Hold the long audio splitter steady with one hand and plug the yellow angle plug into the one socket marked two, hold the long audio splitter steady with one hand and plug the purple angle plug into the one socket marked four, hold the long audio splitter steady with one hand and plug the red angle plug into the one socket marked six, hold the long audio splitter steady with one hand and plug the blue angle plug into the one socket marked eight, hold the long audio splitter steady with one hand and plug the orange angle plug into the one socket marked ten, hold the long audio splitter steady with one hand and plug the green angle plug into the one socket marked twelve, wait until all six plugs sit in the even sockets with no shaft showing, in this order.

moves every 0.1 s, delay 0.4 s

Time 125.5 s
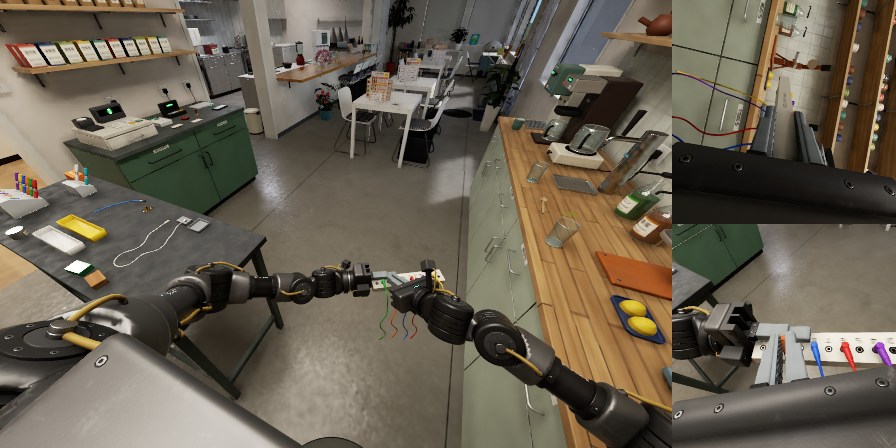C541 R541641350468550581593501537006e617615256 L547650357600500508500400500020e426619327 E524541

R500507499
hold
hold
R500501500499500500510
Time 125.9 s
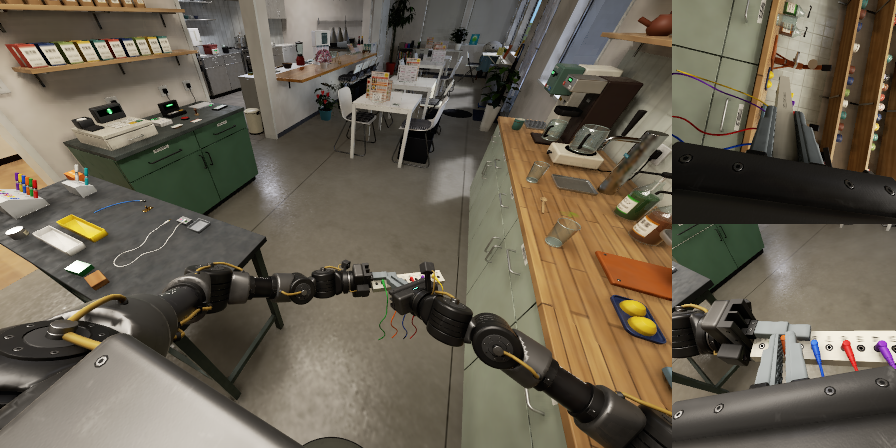C541 R540643350468549581593501537006e617616255 L547651357600500508500400500020e426619327 E524541

R500499500499500500504
R500499500
R500498500
hold
hold
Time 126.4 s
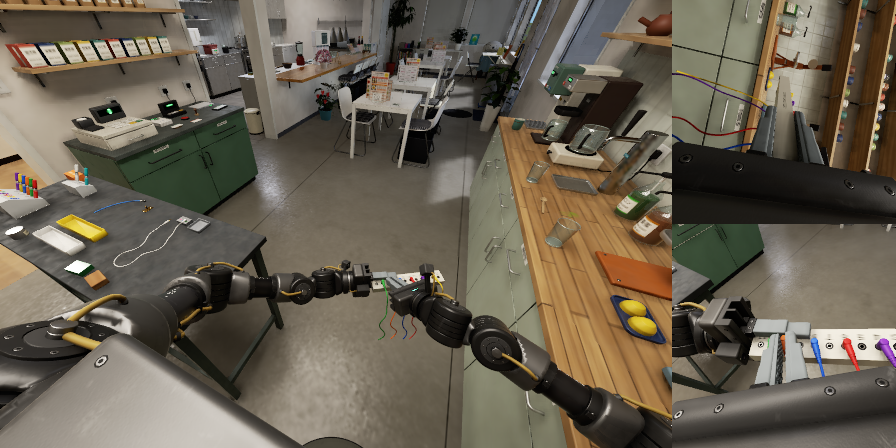C541 R540644350468549581593501537006e616616255 L547651357600500508500400499020e426619327 E524541

hold
hold
hold
R500493498500502500500
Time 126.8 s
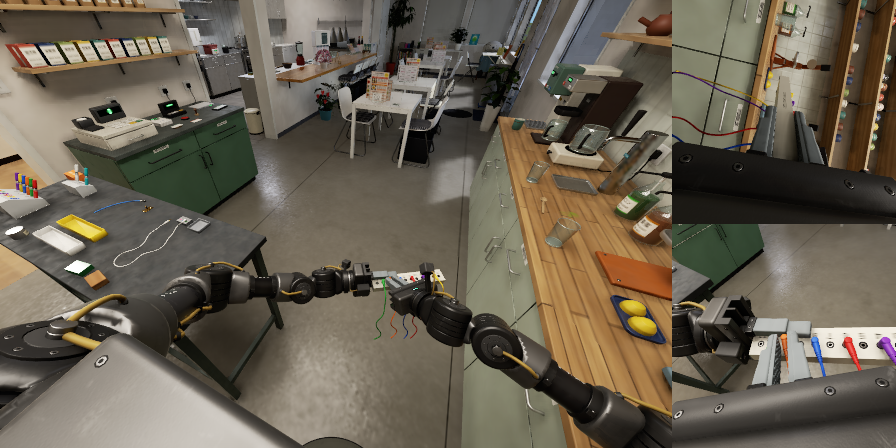C541 R540643350468549581593501537010e616616255 L547650357600500508500400500020e426619327 E524541

R500488497500504500500
R497489500500509501500
R493495503499513502500
R490499505499514503500
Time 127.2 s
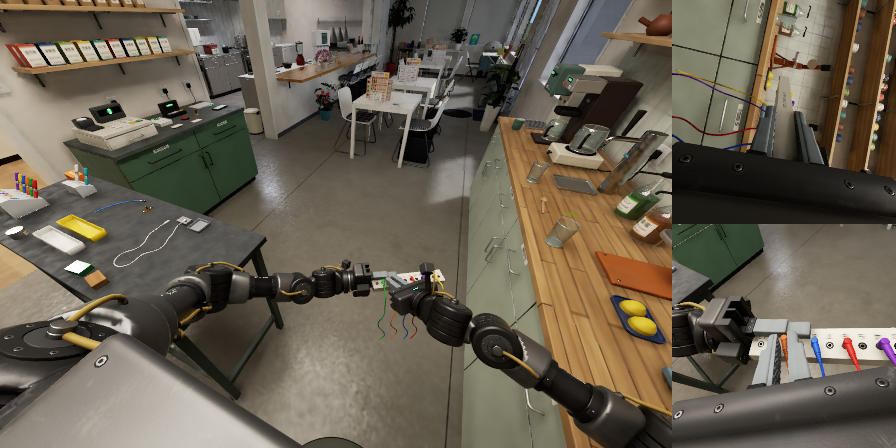C541 R541643350468550581593501537010e616616255 L547650357600500508500400500020e426619327 E524541

R490500505499514504500
R494504503500509503500
R497508500
R500510498
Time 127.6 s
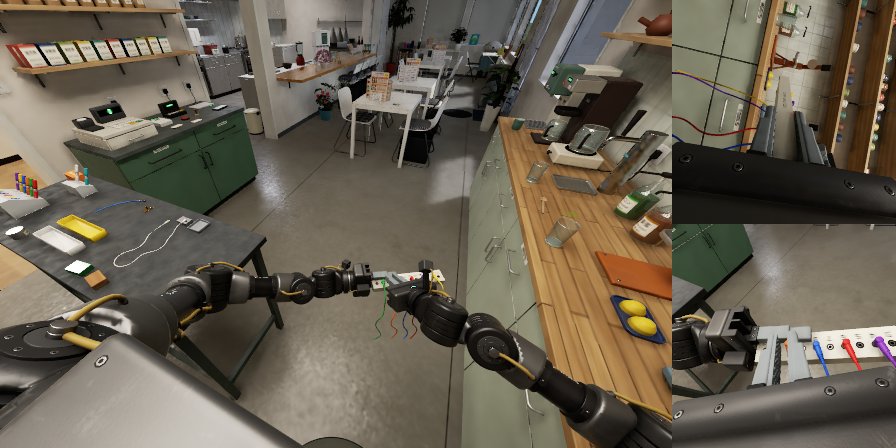C541 R539640351476550584597502526010e613618257 L547650357600500508500400500020e426619327 E524541

R500513497501500501500
R500515497501500501500
R500516497501500501500
hold
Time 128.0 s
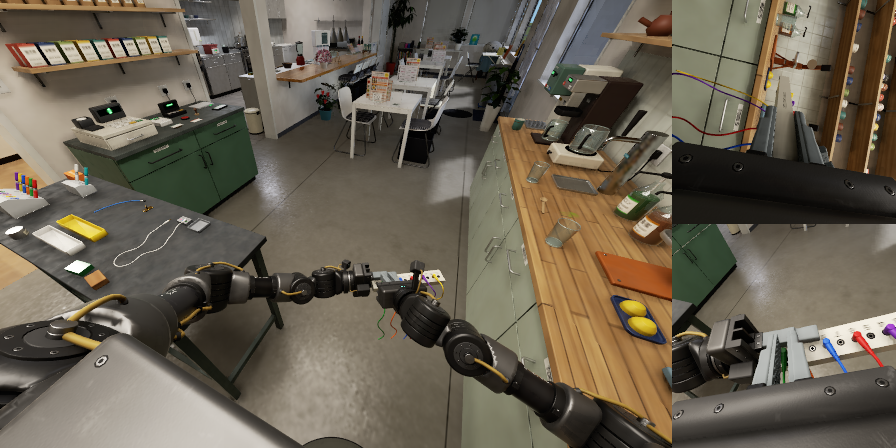C541 R537641352485549586599506513010e607621258 L547651357600500508500400500020e426619327 E524541

hold
hold
R500510498
hold
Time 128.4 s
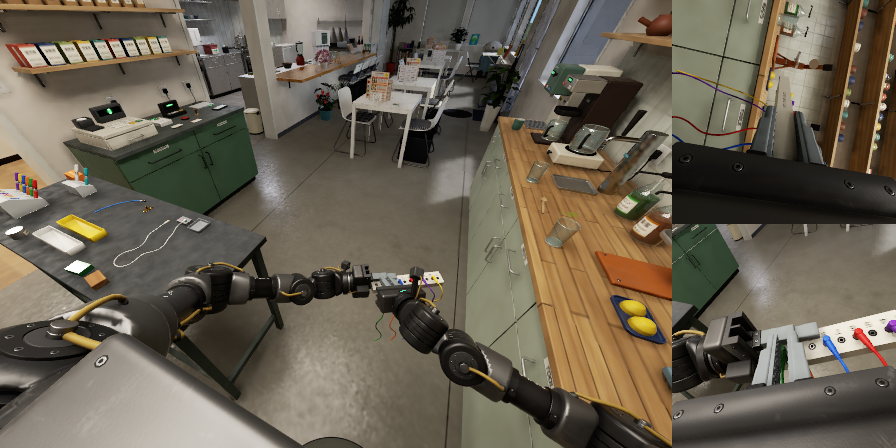C541 R537644352485546588599508513009e607621257 L547652356600501508501400499020e426619327 E524541

hold
hold
R500501499495500499500
R500492500494500497500
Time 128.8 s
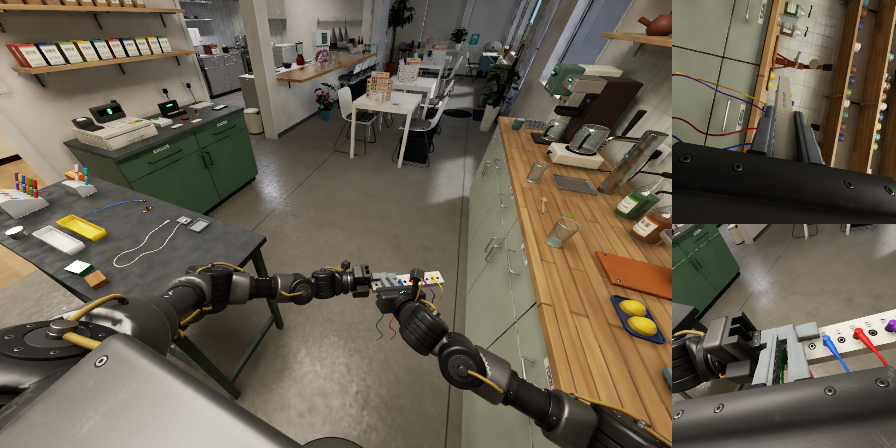C541 R537644352485545588599508513010e607621257 L547652356600500508500400499020e426619327 E524541

R497492497496504495500
R495497493498506494500
R495500493499505496500
hold
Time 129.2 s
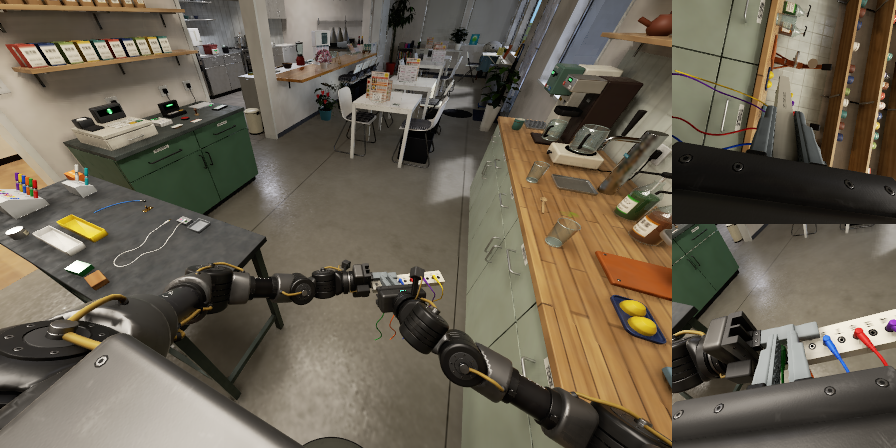C541 R537642352486548587599506513010e607620258 L547650357600499508499400499020e426619327 E524541

hold
hold
hold
hold
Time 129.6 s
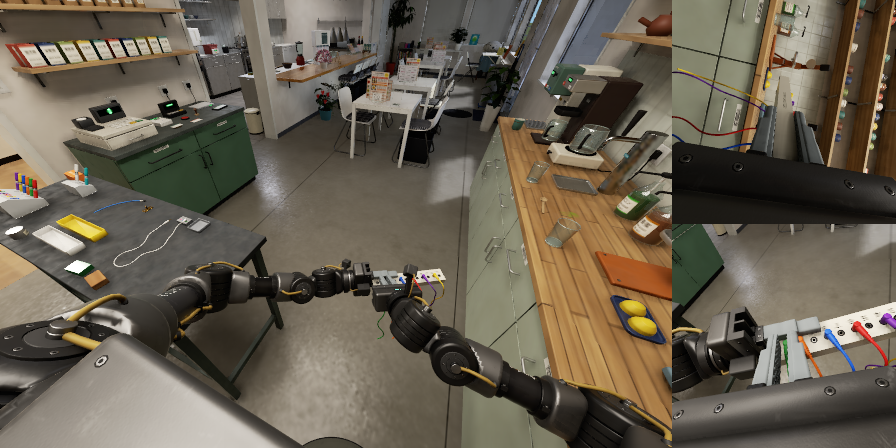C541 R536642350494550586600501507010e605618263 L547650357600499508499400500020e426619327 E524541

hold
R500503499
R501506499501500500500
R501507500
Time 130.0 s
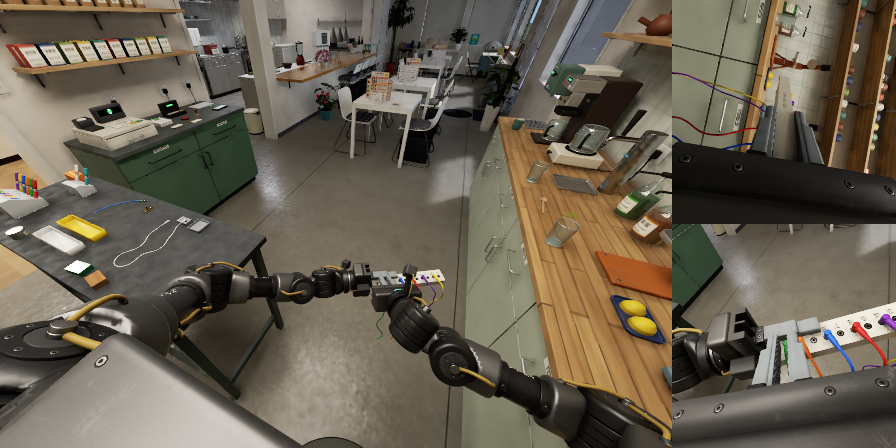C541 R536642350494550586600501506010e605618263 L547650357600500508500400500020e426619327 E524541

R500506500
R499505500
hold
hold
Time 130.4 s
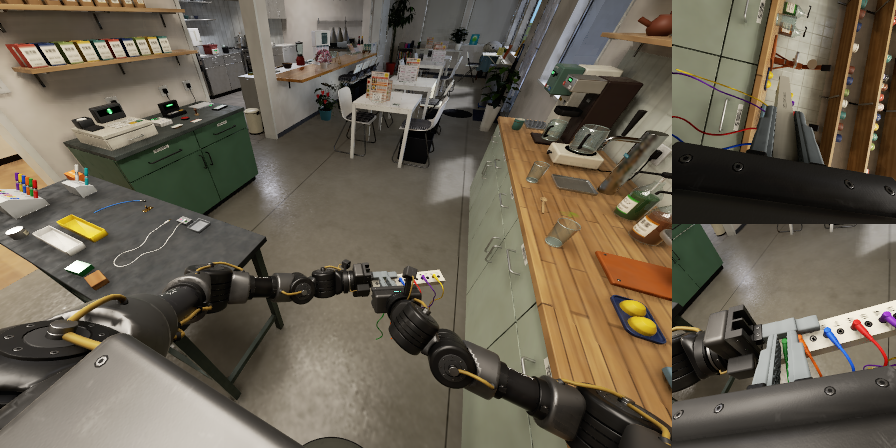C541 R536644350494549587600501506010e605618263 L547650357600500508500400500020e426619327 E524541

hold
R500500499500500500490
Re498503498
hold
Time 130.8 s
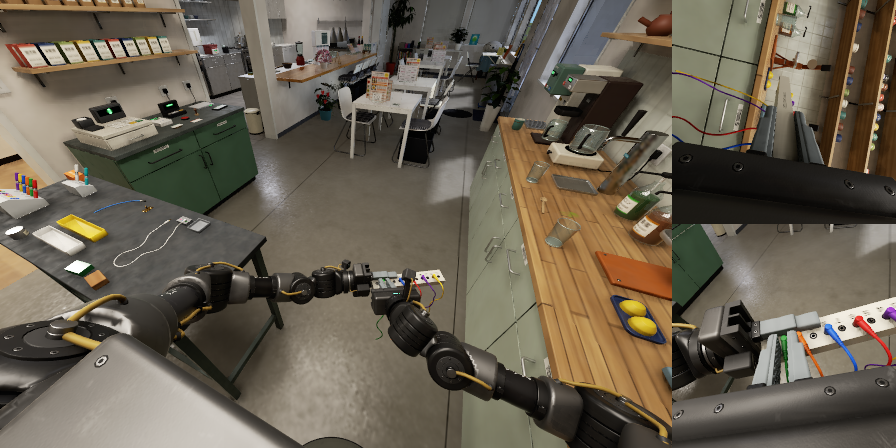C541 R536645350494550587600501506010e605618263 L547650357600500508500400500020e426619327 E524541

R500499500
hold
hold
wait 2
R500496500
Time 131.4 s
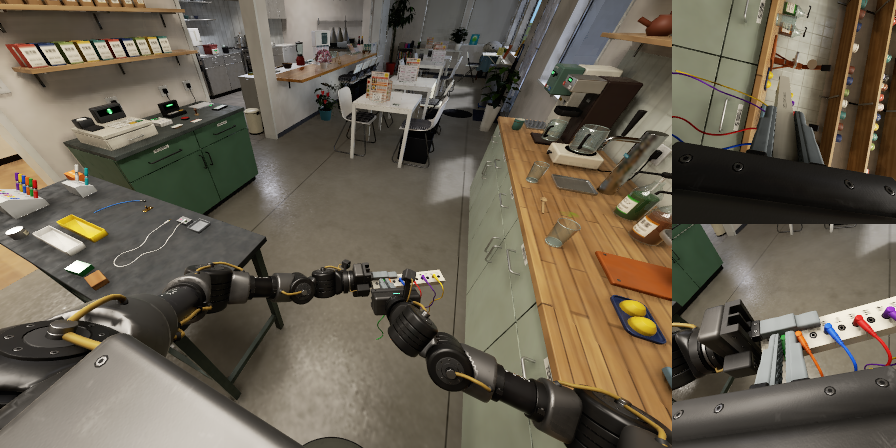C541 R536645350494550587600500506006e605619262 L547650357600500508500400500020e426619327 E524541

R501493501499500500500
R500491501
R500490500501500500500
R499489499
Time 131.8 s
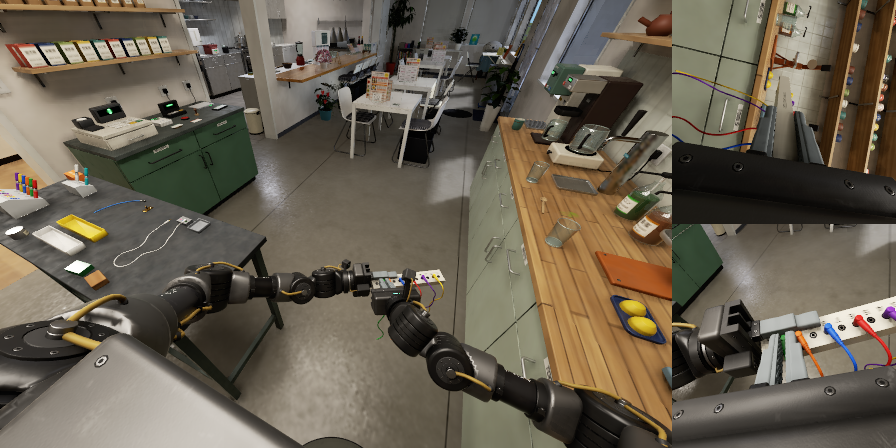C541 R536645350494550587600500506006e605619262 L547650357600500508500400500020e426619327 E524541

R500490499
R500496499
hold
hold
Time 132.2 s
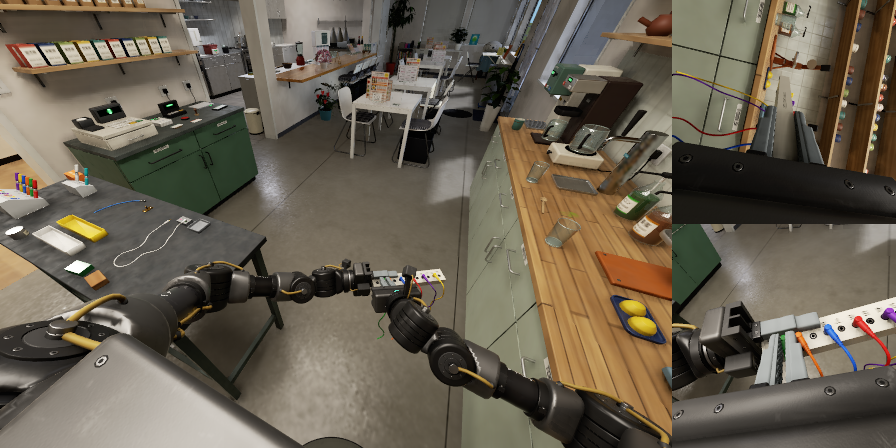C541 R536643350494551586600500506006e605619262 L547650357600500508500400500020e426619328 E524541

hold
hold
hold
R496499499500495500500
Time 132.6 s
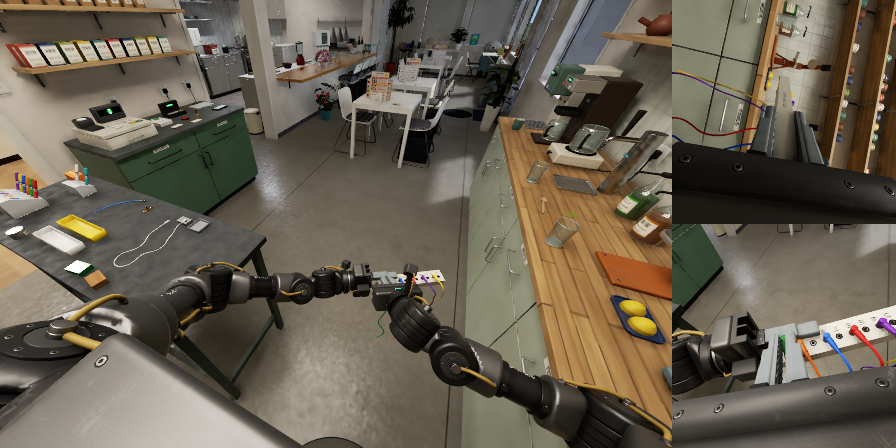C541 R536640350494550586600500506006e605618263 L547651357600500508500400500020e426619327 E524541

R492499498500490500500
R491500497500487501500
R492500497500487501500
R494501498500490500500
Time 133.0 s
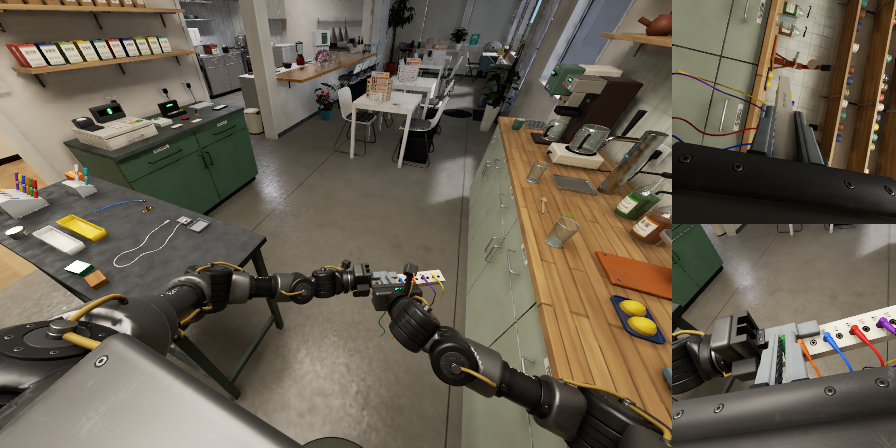C541 R536641350494550586600500506006e605618263 L547651357600500508500400500020e426619327 E524541

R497502499500494500500
R499502500
R500503500
R500505499
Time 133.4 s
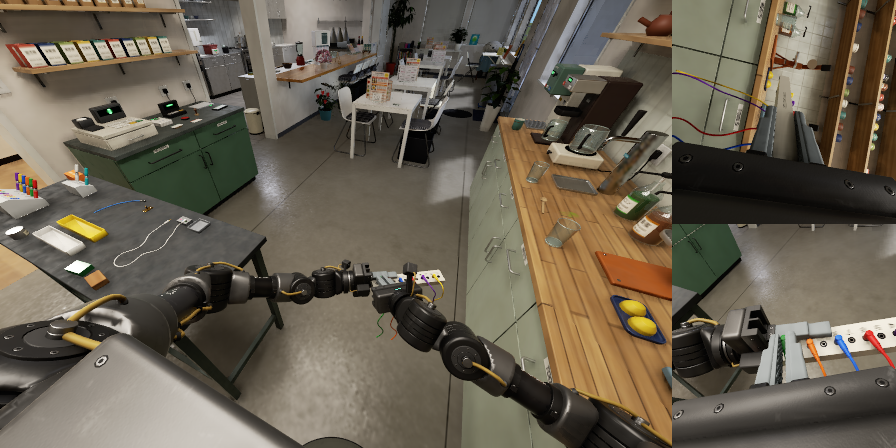C541 R532640349479550584597501523006e607621258 L547650357600500508500400500020e426619327 E524541

R500506499
R500507499
R500508499
R500506499500500499500
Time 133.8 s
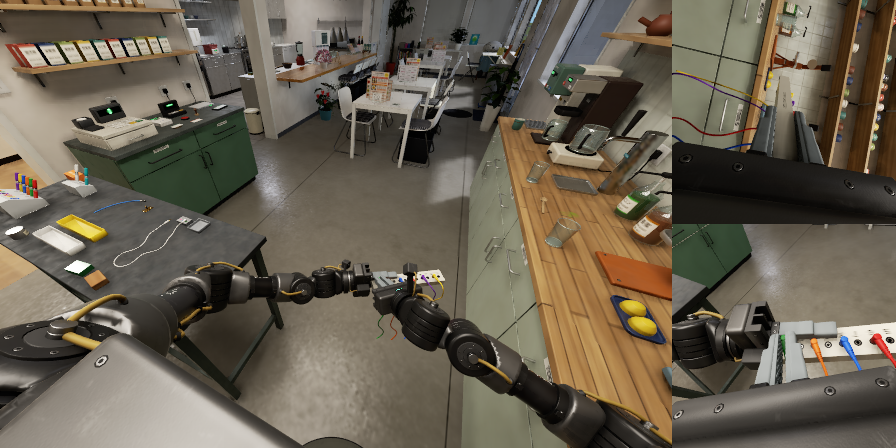C541 R532641349476550583596501527006e608621258 L547650357600500508500400500020e426619327 E524541

hold
R500502499
hold
hold
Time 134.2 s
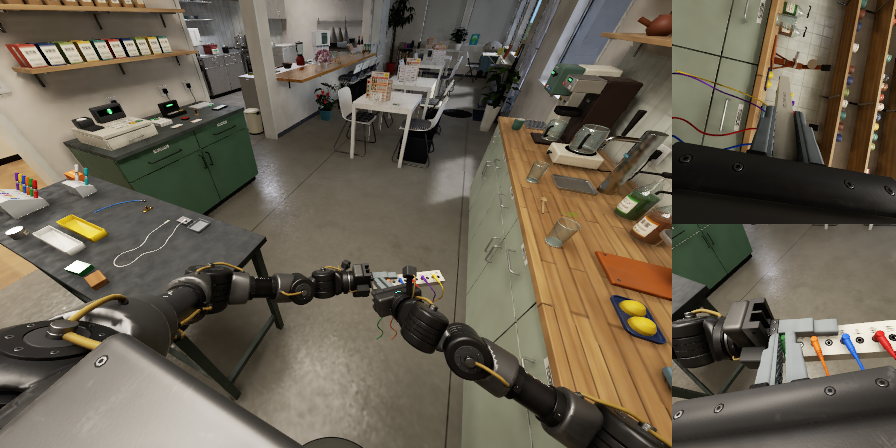C541 R532644349476549584596501527006e607622257 L547651357600499508500400499020e426619327 E524541

R500501499499500500510
R500499500499500500504
hold
hold
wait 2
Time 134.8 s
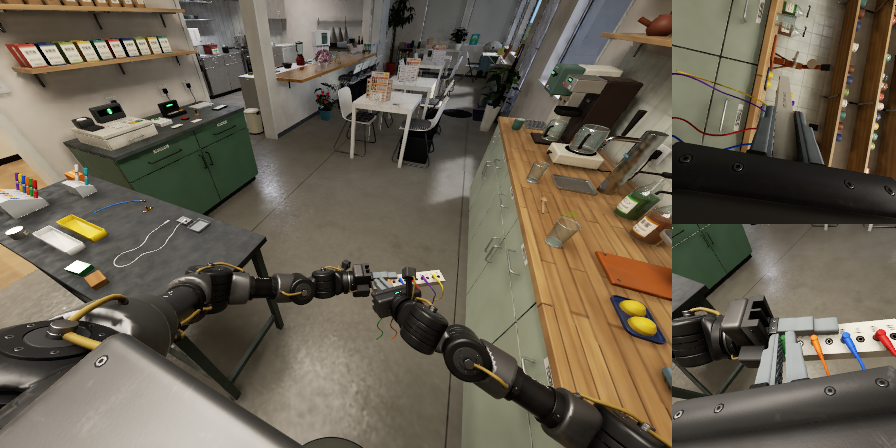C541 R532644349476549584596500527006e607622257 L547651357600499508499400499020e426619327 E524541

hold
hold
hold
R501493497500501500500
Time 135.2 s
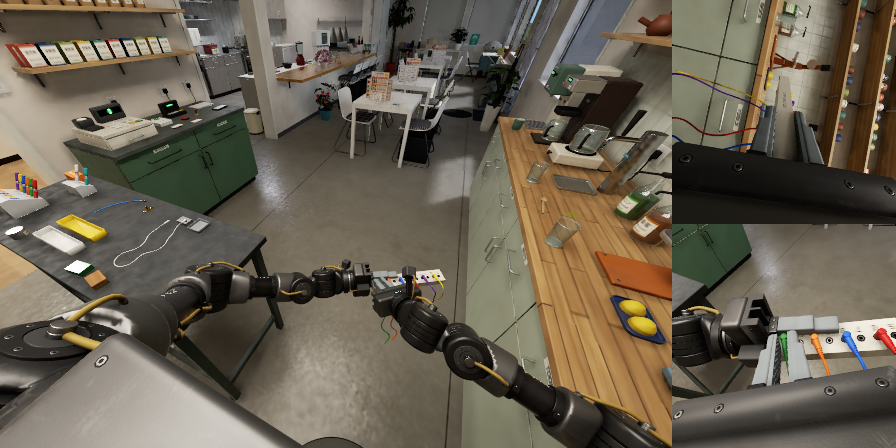C541 R532644349476550584596500527010e607621257 L547650357600500508500400500020e426619327 E524541

R502487497500503500500
R505488504501508497500
R508495511501512495500
R506503509501510496500
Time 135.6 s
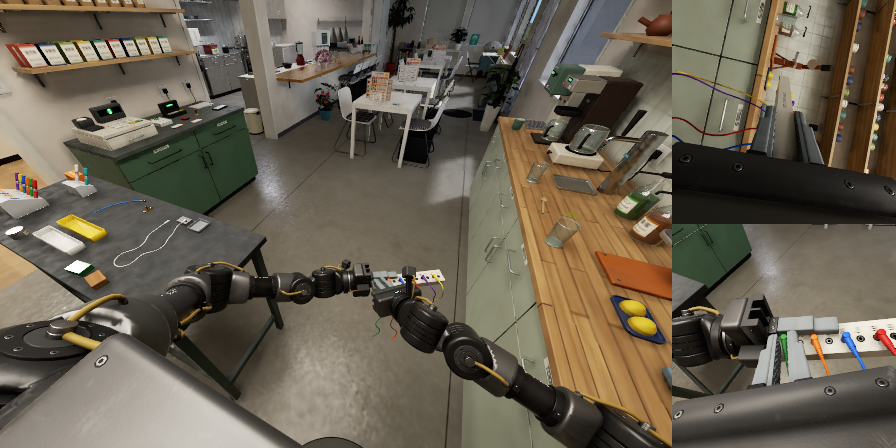C541 R532644349476550584596500527010e607621257 L547650357600500508500400500020e426619327 E524541

R503508503
R500510499501501498500
R500512497502500498500
R500515497502500498500
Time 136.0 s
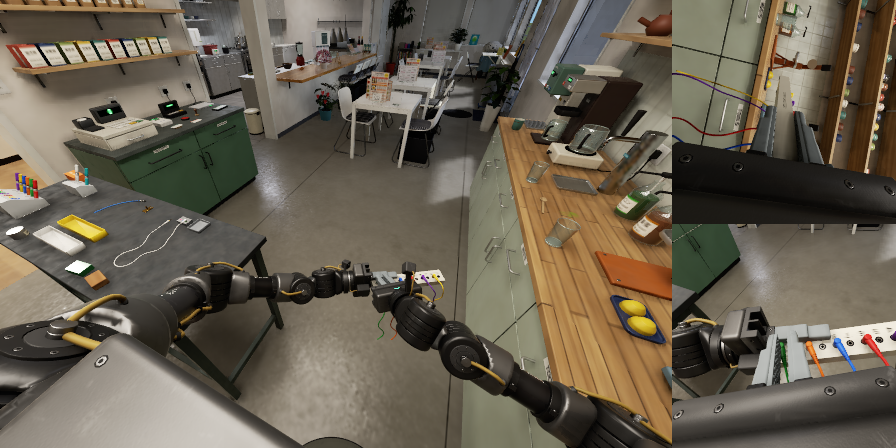C541 R534640351488550586599496515010e605620262 L547650357600500508500400500020e426619327 E524541

R500516498501500498500
R500514498
hold
hold
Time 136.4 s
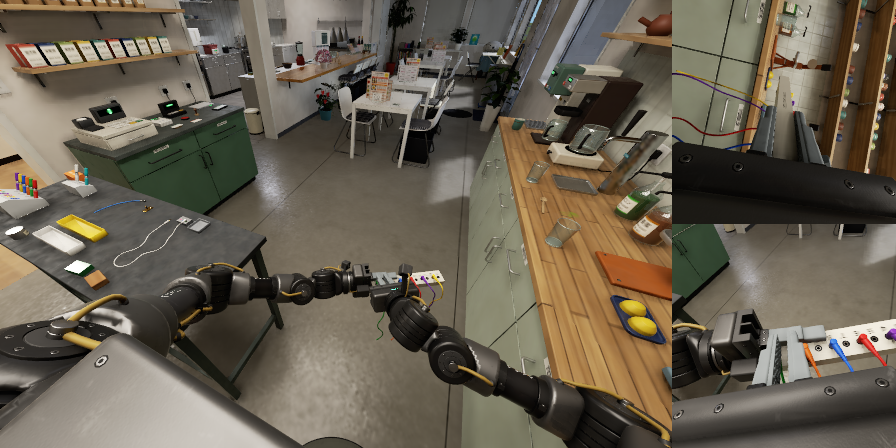C541 R534643351491548587599495513010e605618263 L547651356600499508499400499020e426620327 E524541

hold
hold
hold
R501500500496500499500
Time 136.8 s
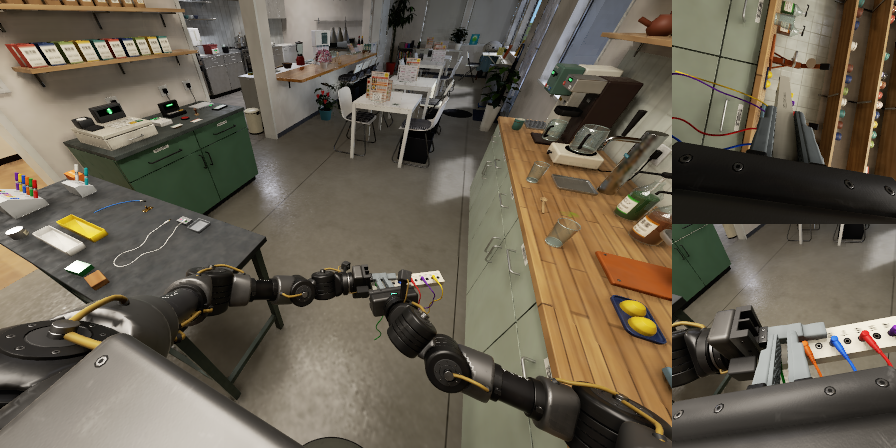C541 R534644351491545589599494513010e605618263 L547652356600498508498400499020e427620326 E524541

R504491502494500500500
R514487502495500501500
R526487501498500502500
R539485501499502503500 L497503498499501500500
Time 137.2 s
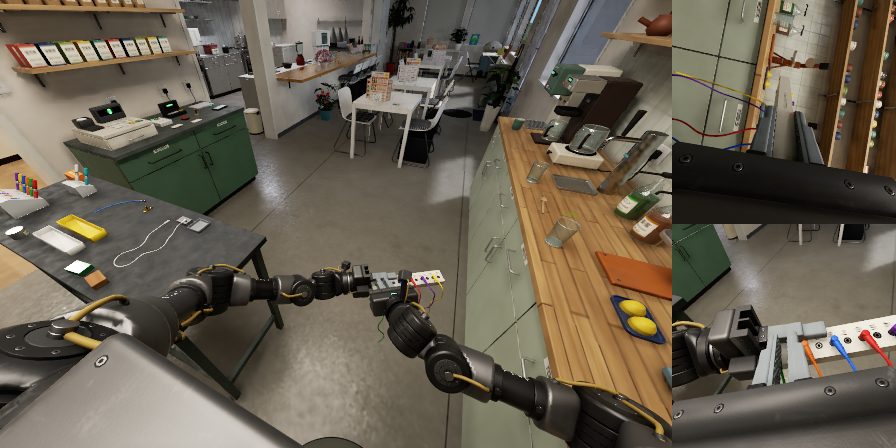C541 R534644351491545589599494513009e605618263 L547651356600498508498400498020e427620327 E524541

R543483502499503505528 L496500499500503500500
R530487504495500509500e515497490 L494498500500505500500
R512494506491496513500e508491503 L494497501500505500500
R502498507488495517500e503488512 L493497501500505499500
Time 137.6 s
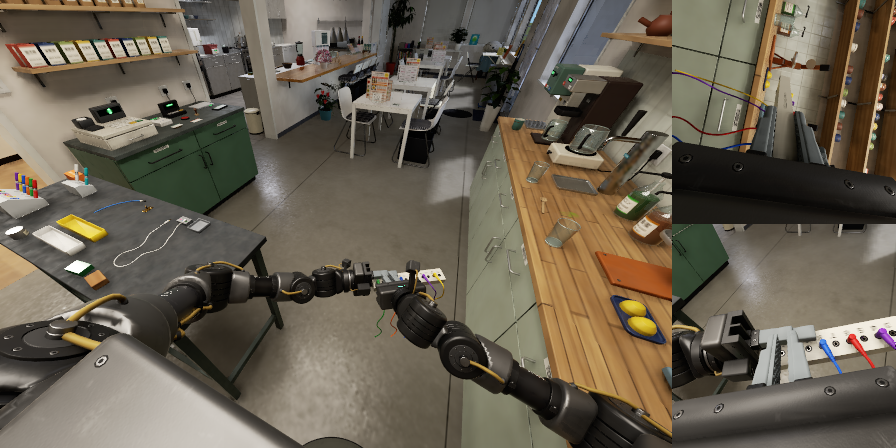C541 R541639352490550586599497513010e611619257 L547650357600499508499400500020e426619327 E524541

R498500507486494519500 L493496501500506499500
R497500506485493521500 L492496501500507500500
R496497506485494522500 L492494501500508500500
R496497505486494523500 L491494501500509499500
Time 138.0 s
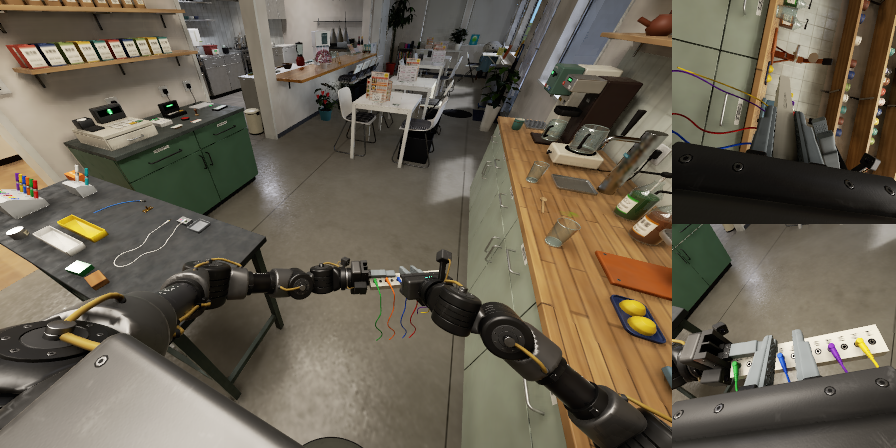C541 R551635354482554582598512514035e615616257 L545649357600500502500400500020e425616330 E524541

R496495506488494523500 L490494501500509499500
R497495505489495523500 L490494501500509500500
R497494505489495524500 L490494501499509500500
R497494504490495524500 L490493501499509499500
